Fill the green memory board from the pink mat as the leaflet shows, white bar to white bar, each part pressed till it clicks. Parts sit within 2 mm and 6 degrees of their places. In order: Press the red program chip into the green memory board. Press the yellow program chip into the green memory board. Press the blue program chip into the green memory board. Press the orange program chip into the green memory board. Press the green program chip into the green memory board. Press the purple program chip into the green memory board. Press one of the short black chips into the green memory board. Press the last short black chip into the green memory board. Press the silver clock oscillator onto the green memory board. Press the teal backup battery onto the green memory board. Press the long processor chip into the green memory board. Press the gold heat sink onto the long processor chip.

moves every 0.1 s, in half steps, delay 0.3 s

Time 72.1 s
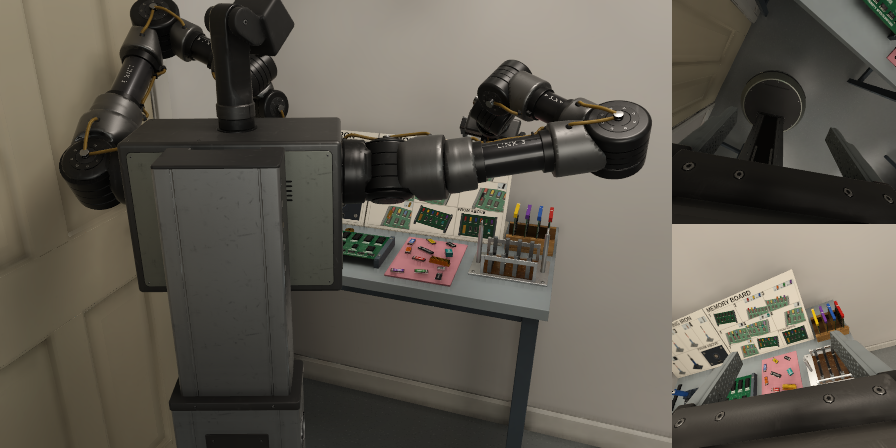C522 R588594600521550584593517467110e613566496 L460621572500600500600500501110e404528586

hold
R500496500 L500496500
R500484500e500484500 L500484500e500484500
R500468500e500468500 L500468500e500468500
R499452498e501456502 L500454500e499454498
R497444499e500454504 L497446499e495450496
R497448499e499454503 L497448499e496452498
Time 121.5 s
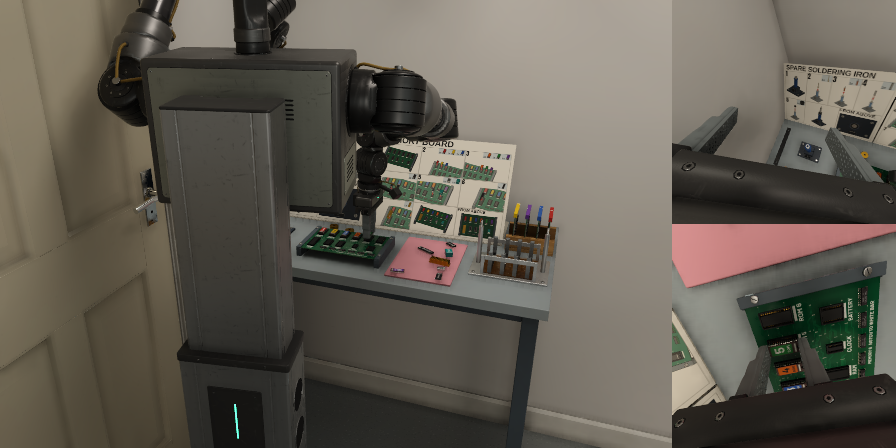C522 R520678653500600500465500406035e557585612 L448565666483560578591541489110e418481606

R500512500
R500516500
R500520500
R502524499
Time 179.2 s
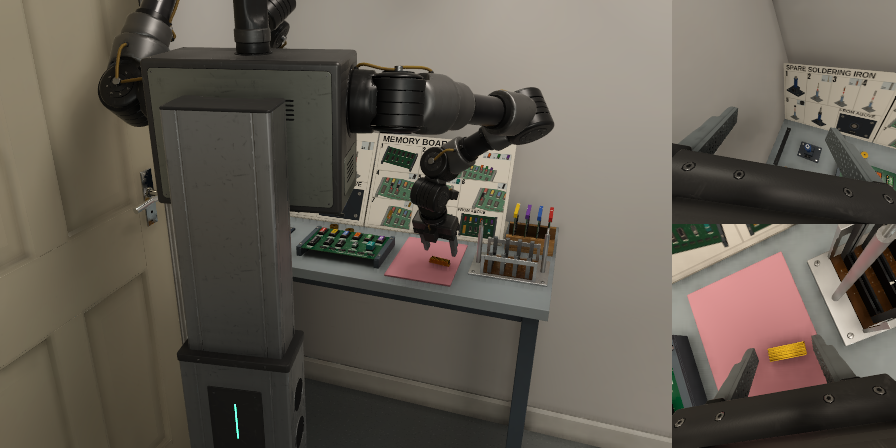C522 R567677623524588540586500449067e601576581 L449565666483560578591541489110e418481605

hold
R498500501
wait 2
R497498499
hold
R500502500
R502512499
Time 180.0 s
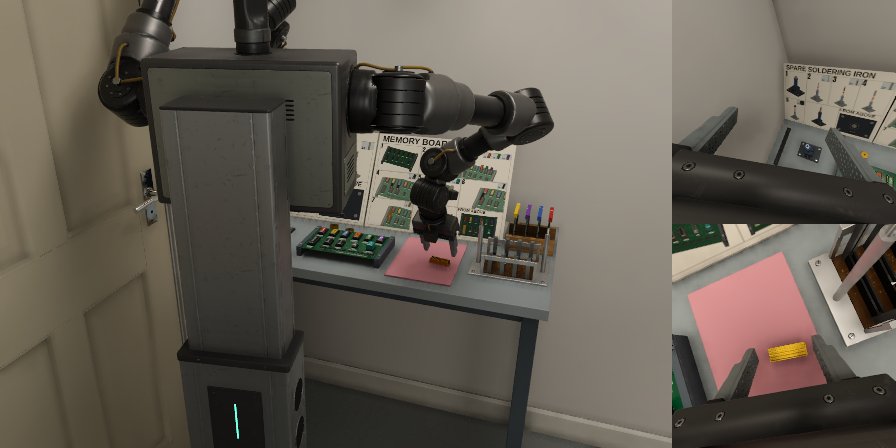C522 R567677623524588541586500449067e601576582 L449565666483560578591541489110e418481605

R502522499
R500526500
R502524499
R501516497
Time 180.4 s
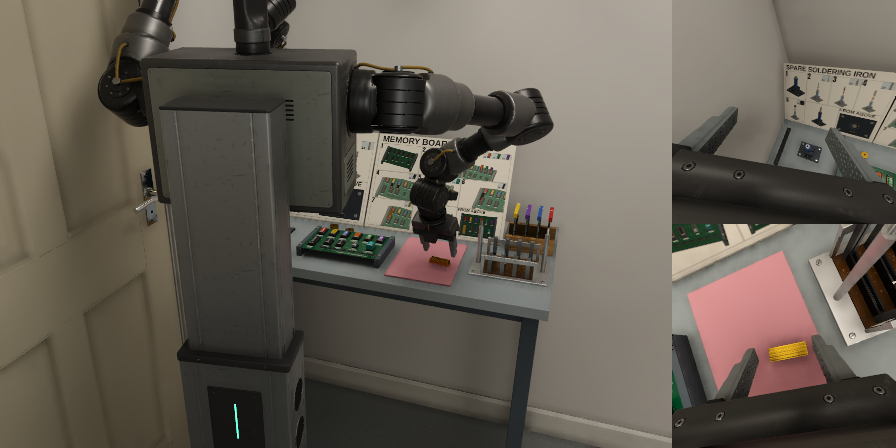C522 R567677623524588540586500449067e601576582 L448565666483560578591541489110e418481605

R500510500
hold
hold
hold
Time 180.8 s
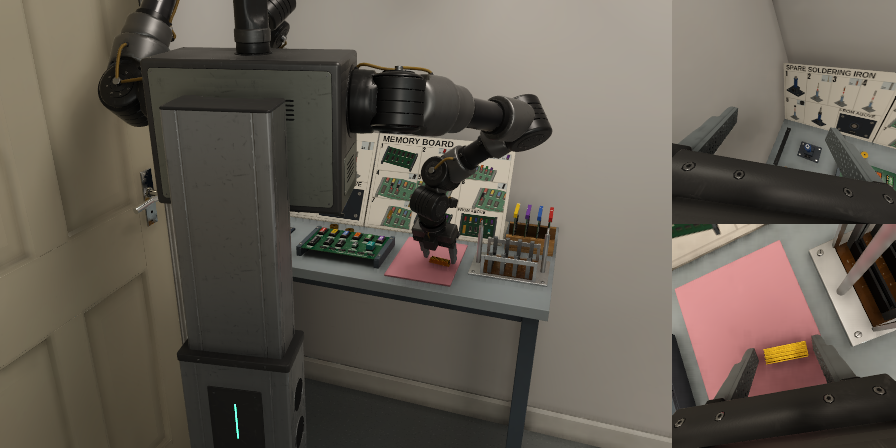C522 R567682623524588540586500449067e600579581 L449565666483560578591541489110e418481605

R500500500500502500460
R500500500500502500460
R499500498500500500460
R499500498500498500460
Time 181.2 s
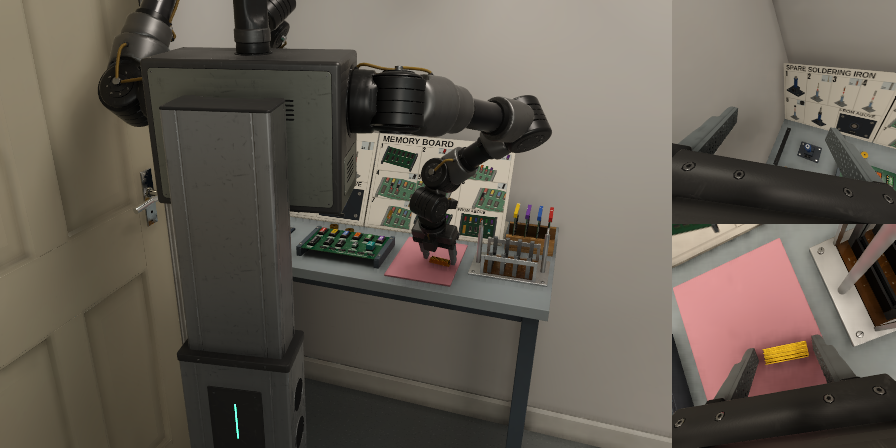C522 R567683623524588540586500449067e600580581 L449565666483560578591541489110e418481605

R500500500500500500490
R500500500500500500490
R500500500500500500490
hold
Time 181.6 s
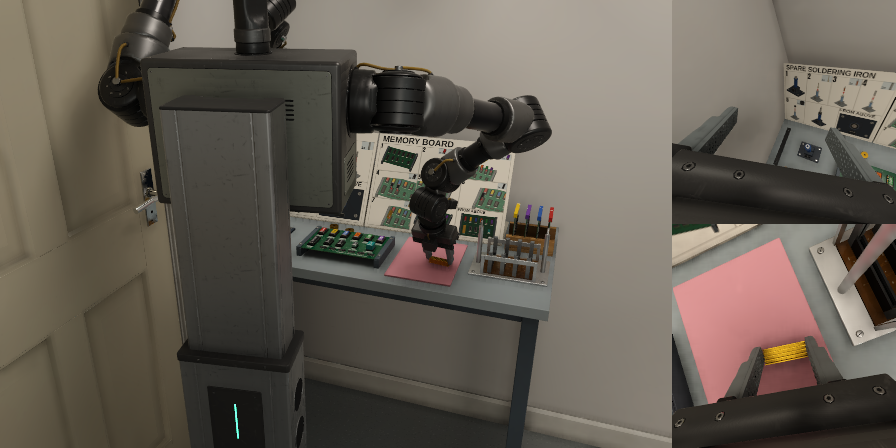C522 R567683623524588541586500449052e600580581 L448565666483560578591541489110e418481605

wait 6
R502500499
Re497492507
hold
hold
R498490501
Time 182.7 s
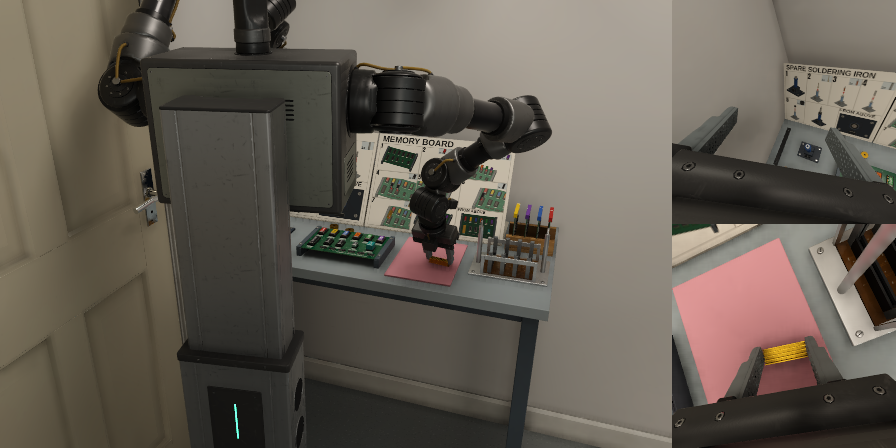C522 R567683623524588540586500449051e600580581 L448565666483560578591541489110e418481605

R494478501497496499500
R475468508495486499500
R450466514492474498500
R417466524492458495500
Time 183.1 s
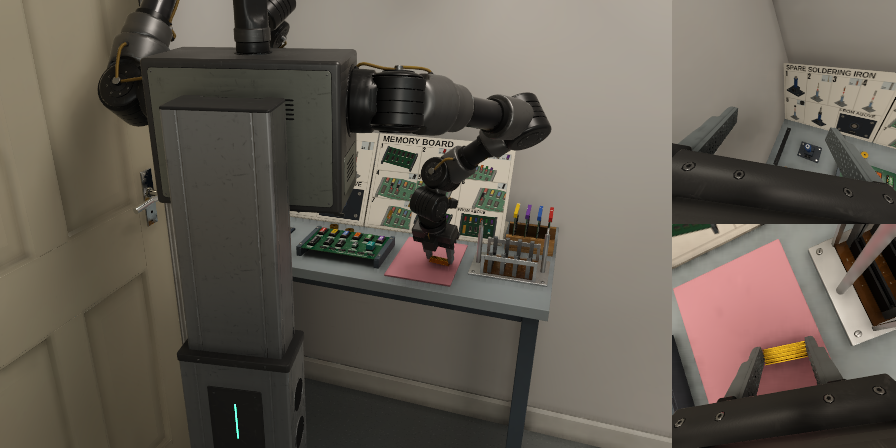C522 R567682623524588540586500449051e600579582 L449565666483560578591541489110e418481606

R396468532495444491500
R378472538500434488500
R374478535503432486500e431496564
R372484535504430488500e427492562
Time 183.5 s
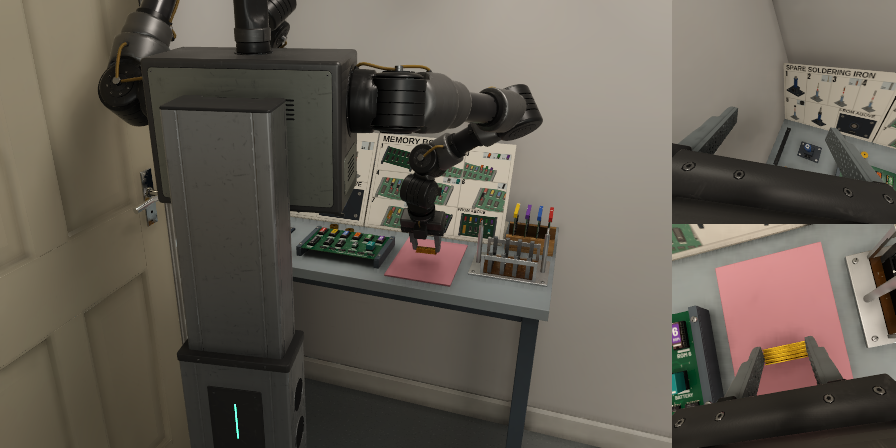C522 R555675627517590541595496470051e596575588 L449565666483560578591541489110e418481606

R371486537499428491500
R369490538492428495500
R369492538487426501500
R371496537485424509500
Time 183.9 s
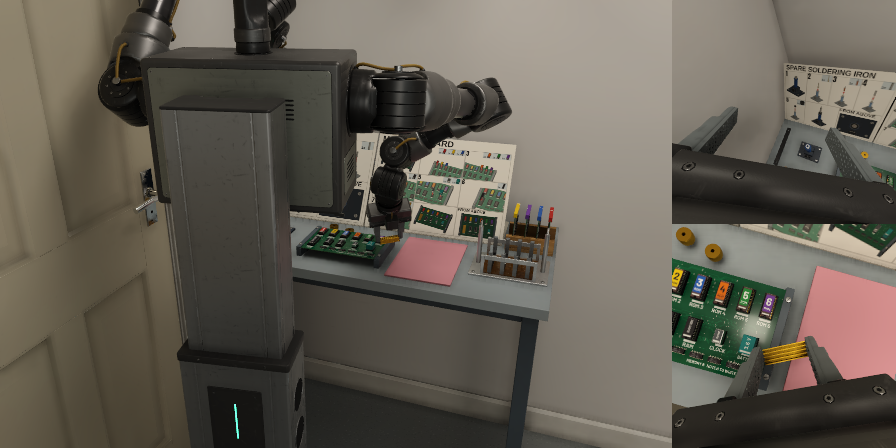C522 R529671634503588547597487518051e582573601 L449565666483560578591541489110e418481605

R373498536483424515500e449492528
R383502535488430519500e445502526
R399506530494438517500e448508522
R420512522501452513500
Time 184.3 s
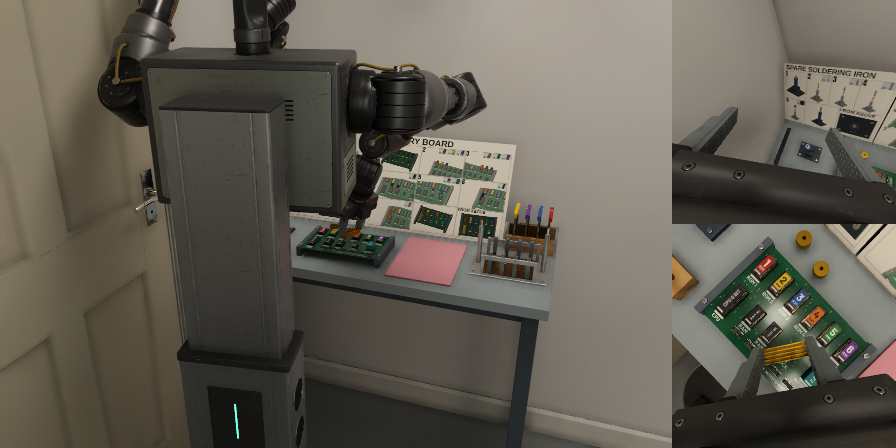C522 R502670642479592534575492566051e570571610 L448565666483560578591541489110e418481605

R440516517504464511500
R462516511504478507500
R482514506502490503500
R494508501501496502500
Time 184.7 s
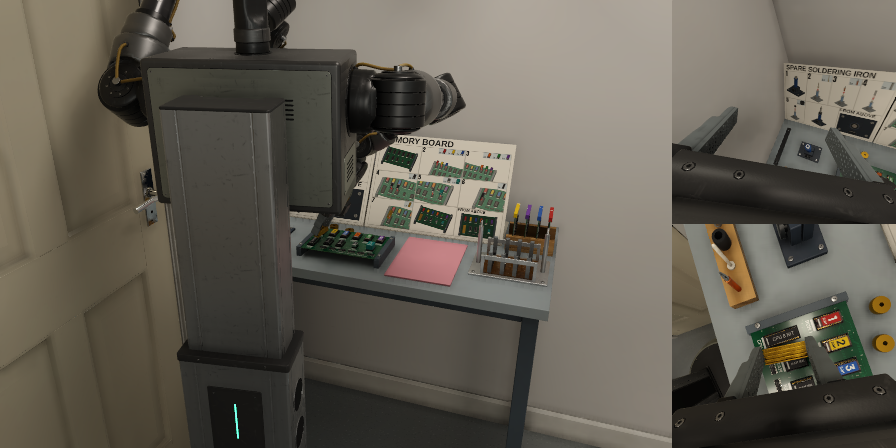C522 R484671647461590519545501589051e559572615 L448565666483560578591541489110e418481605

hold
hold
hold
R500504500
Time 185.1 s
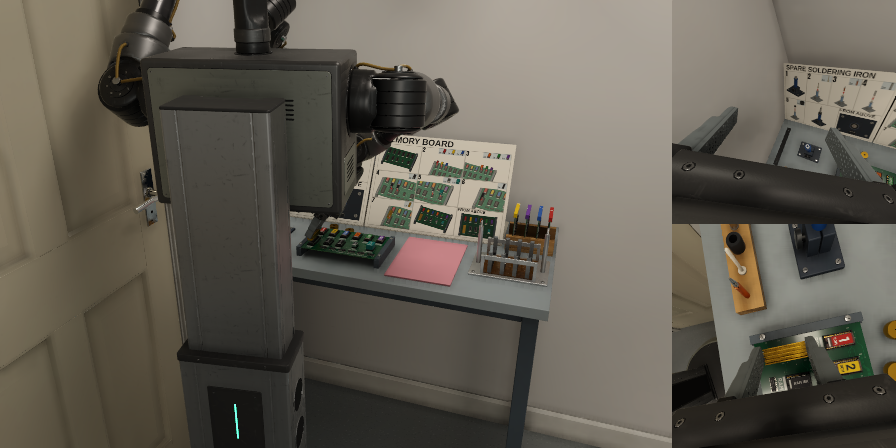C522 R479674649456588516535500594051e555575615 L449565666483560578591541489110e418481605

R500510500
R500512500
R500508500
R499508498
R500508500
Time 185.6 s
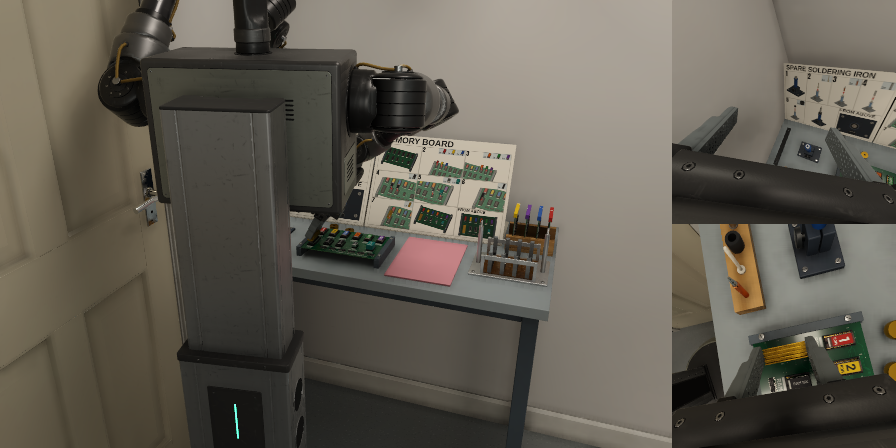C522 R479675649456588516535500594051e555576615 L448565666483560578591541489110e418481605

R500512500
R500518500
R502522499
R502526499
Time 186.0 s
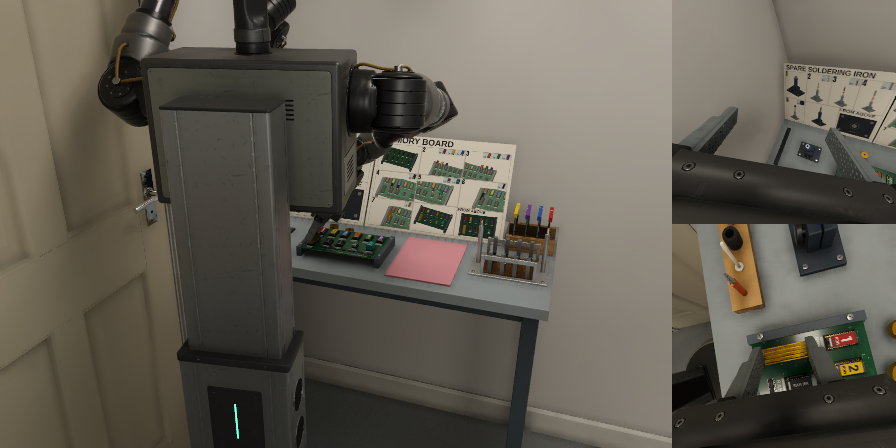C522 R479676649456588516535500594051e554577615 L449565666483560578591541489110e418481605

R502528499
hold
hold
R500524500
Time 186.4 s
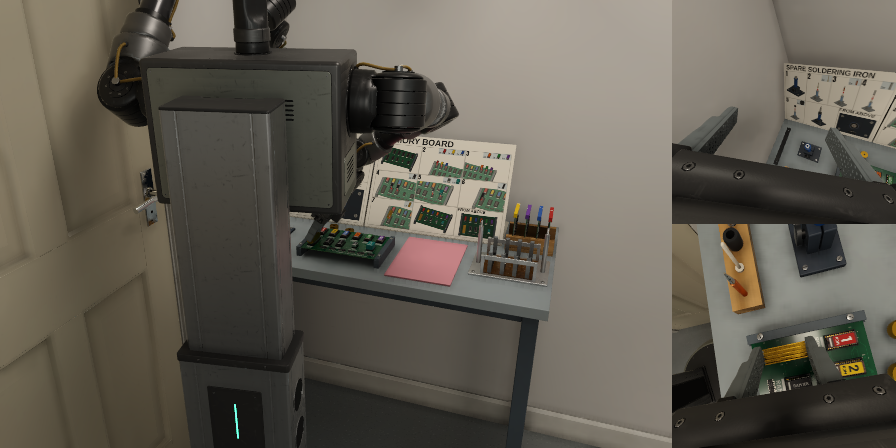C522 R479676649455588517535500594051e555578615 L449564666483560578591541489110e418481606

R500516500
R500506500
R500502500
R500498500499500498512
hold
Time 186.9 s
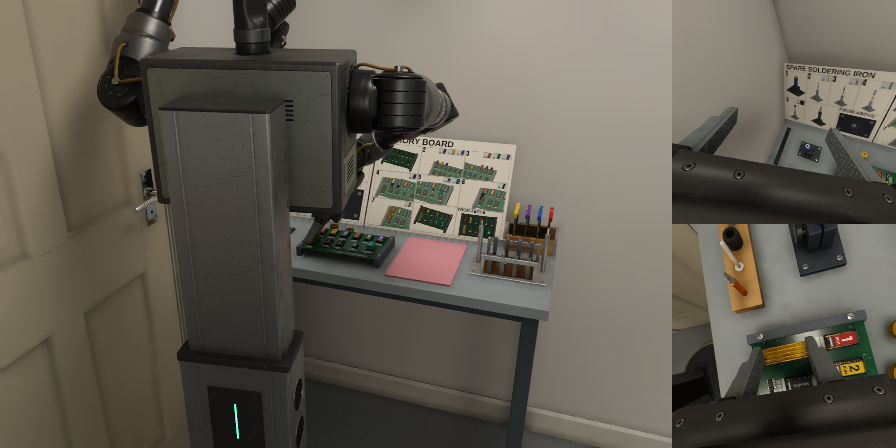C522 R479676649455588517535500594051e555578615 L448565666483560578591541489110e418481605

R500500500
hold
hold
hold
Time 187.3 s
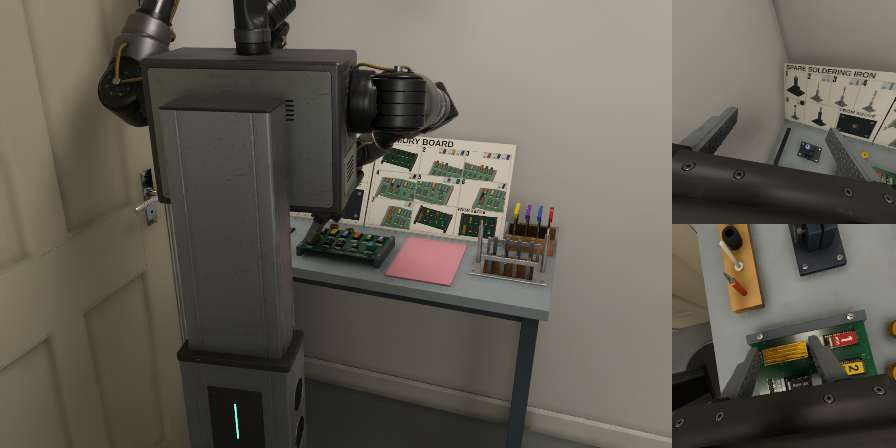C522 R479676649455588516535500594064e555578615 L448565666483560578591541489110e418481605

R500490500
R502476499500500500527
R503454498502502499500
R508438498504504495500
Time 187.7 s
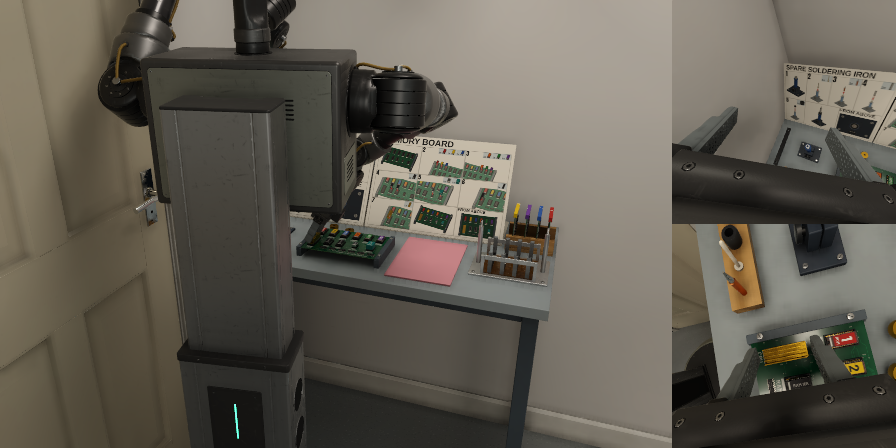C522 R479676649456588516535500594063e554578615 L448565666483560578591541489110e418481605

R519428496511510487500
R531430493516516476500
R548436487522522471500e492424510
R561444482523524468500
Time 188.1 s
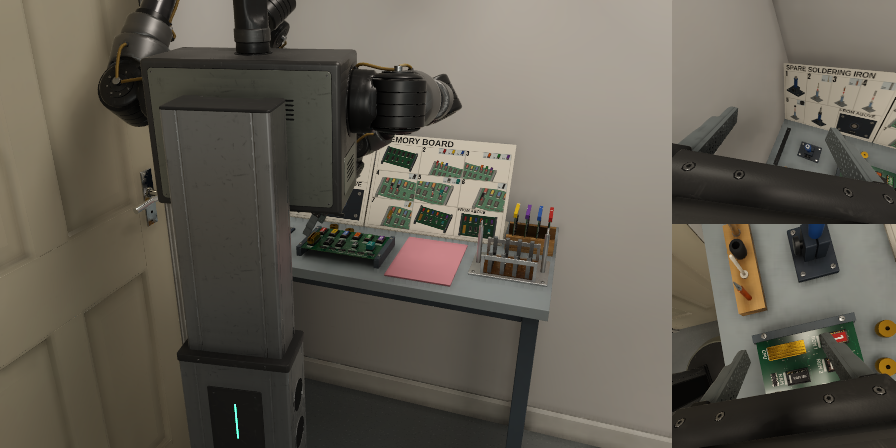C522 R480668649457588518536499593090e557571615 L449565666483560578591541489110e418481605

R568456478520522472500
R569468475517516478500
R562480475511510487500
R550490479505506492500
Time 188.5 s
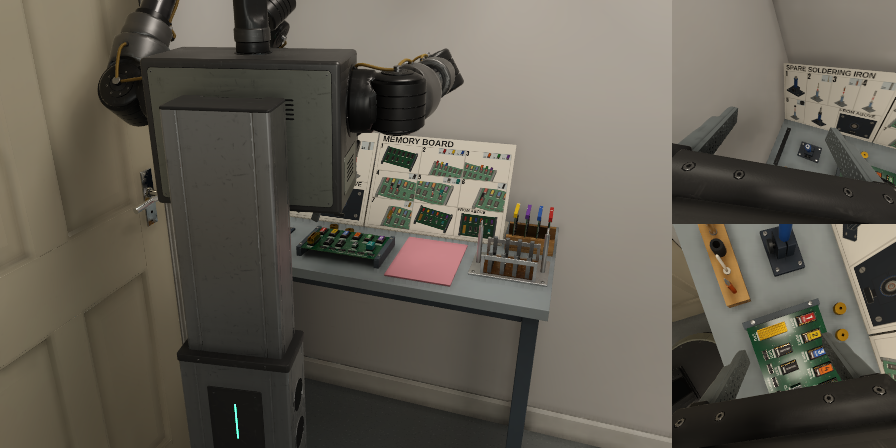C522 R489655646477591535547478586090e556557617 L448565666483560578591541489110e418481606

R535496484501504495500
R522500489
hold
hold
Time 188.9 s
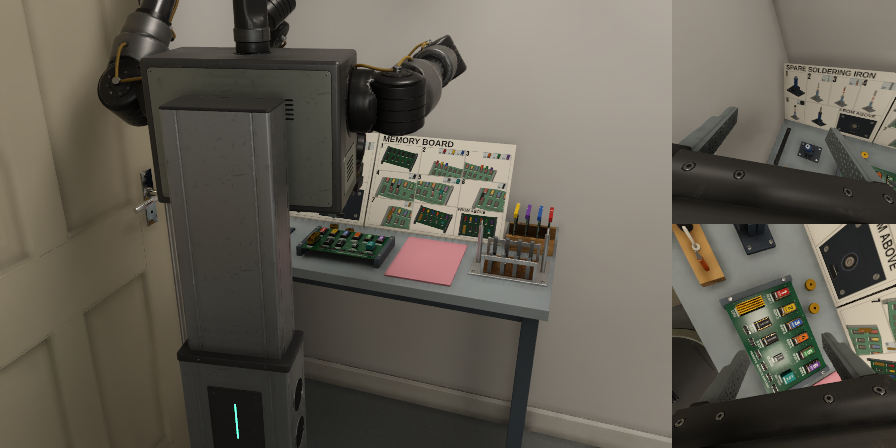C522 R501650641490589544551466579090e558551616 L448565666483560578591541489110e418481606

hold
hold
hold
hold
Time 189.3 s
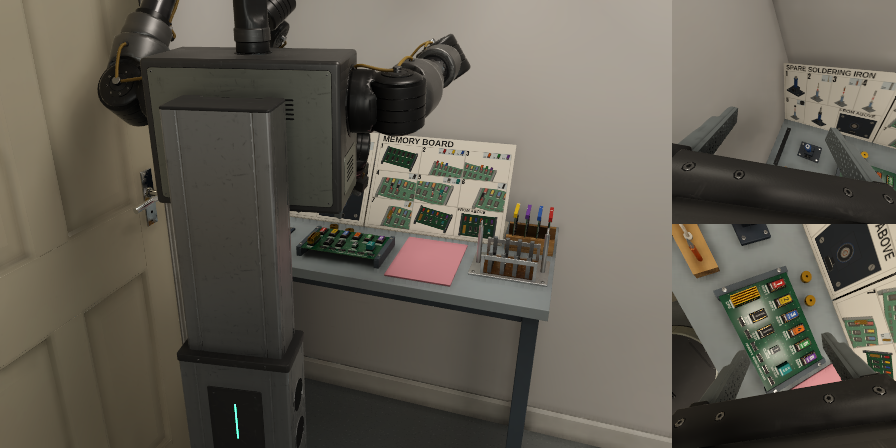C522 R504650640492589545551465579090e560551616 L448565666483560578591541489110e418481606

hold
hold
hold
hold
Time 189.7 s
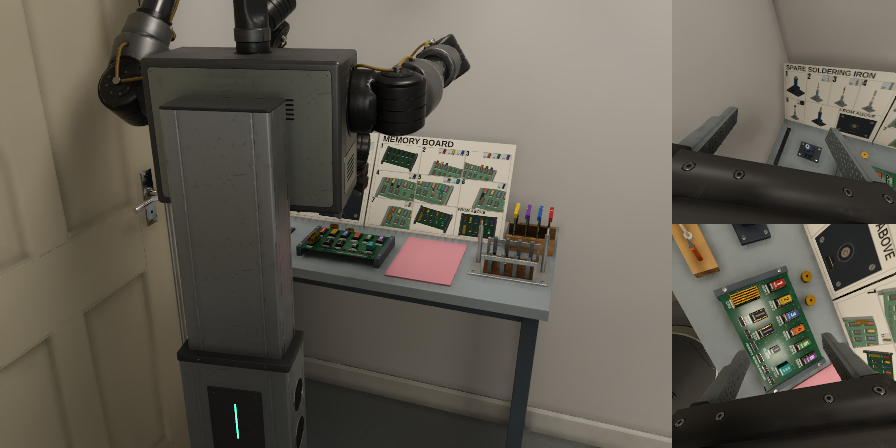C522 R504650640492589545551465579090e560551616 L449565666483560578591541489110e418481606

hold
hold
hold
hold
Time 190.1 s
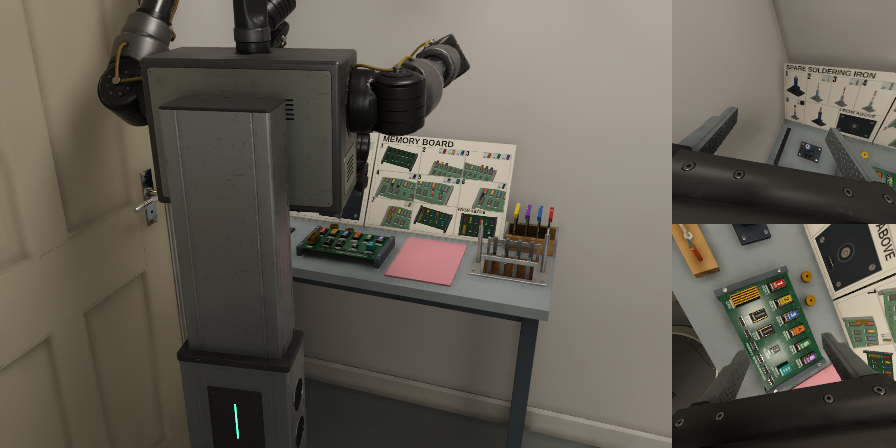C522 R504650640492589545551465579090e560551616 L448565666483560578591541489110e418481606

done
